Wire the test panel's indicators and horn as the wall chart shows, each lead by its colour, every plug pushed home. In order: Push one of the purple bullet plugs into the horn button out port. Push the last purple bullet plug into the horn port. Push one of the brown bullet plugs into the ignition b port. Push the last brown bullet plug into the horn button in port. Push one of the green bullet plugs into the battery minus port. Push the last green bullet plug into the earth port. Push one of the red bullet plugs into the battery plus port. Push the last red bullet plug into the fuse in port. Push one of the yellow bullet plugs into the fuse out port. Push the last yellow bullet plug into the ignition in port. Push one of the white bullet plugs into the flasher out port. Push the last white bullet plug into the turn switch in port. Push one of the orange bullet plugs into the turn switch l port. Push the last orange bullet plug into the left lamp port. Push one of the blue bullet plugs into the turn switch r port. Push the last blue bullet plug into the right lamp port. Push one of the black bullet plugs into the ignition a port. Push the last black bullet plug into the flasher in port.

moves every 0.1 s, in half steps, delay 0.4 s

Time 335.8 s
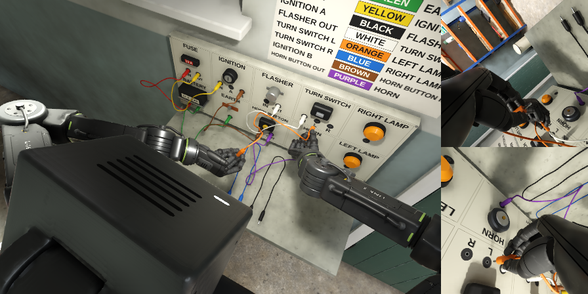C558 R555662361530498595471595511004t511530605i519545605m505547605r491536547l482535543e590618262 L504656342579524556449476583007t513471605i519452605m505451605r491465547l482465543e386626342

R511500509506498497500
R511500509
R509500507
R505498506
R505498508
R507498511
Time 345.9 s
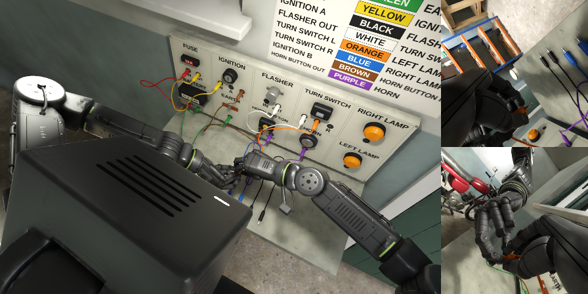C558 R506673340456583534422446533004t512529605i520545606m505546605r492534548l482534543e586641258 L503677339581539543467470590011t514474605i520450605m506450605r492464547l482465543e395617350

Lt499500500r500500503l500501503
Lr500500503l500500503
Lr500500502
L496498496
L489494491l501500501
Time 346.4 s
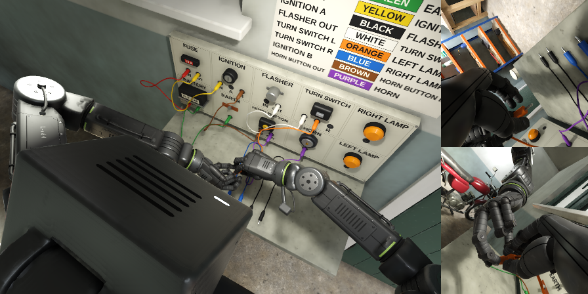C558 R506673340456583534422446533004t511529605i520545606m505546605r491536547l482535543e586641258 L503677339581539543467470590022t513478605i520444606m506444605r492466551l482467547e396617350

L481490488r500500501
Rt503511496m500497499 L474486482
R512496495 L480488484l500500501
R535494491502498498500 L495492484r500501501
R567496486507496485500e519486466 L511498487
R595502481515490466500e528470459 L525502484
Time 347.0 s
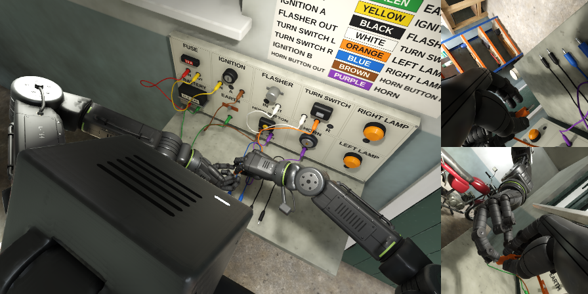C558 R506673340456583534422446533004t511529605i520544606m505546605r491536547l482535542e586641258 L501676339581539543467470590021t512478605i520444606m506444605r492466554l482467549e394616349

R605508480524486450500e531456463 L535502483
R597514481531482439500t503513496i498491496m500496498e527452469 L539500482
R585518484532480433500t503514496i497490496m500495498 L539500482
R577520487532478431500 L537502483
R575522489532478431500 L536502481
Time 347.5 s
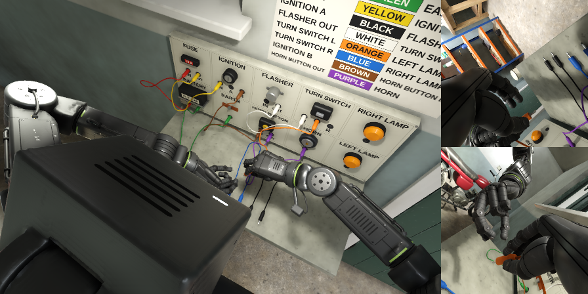C558 R516673338462585536418451529004t512529604i520544606m505547605r491536547l482535542e588639253 L501675336581540543467470590021t512478605i520444606m506444605r492466555l482467550e392619348

R575526489534478431500 L536502481
R576528491534480431500 L536500481
R574530491534480431500 L538500480
R574532493532480431500 L539500482
R572534495532480431500 L537502483
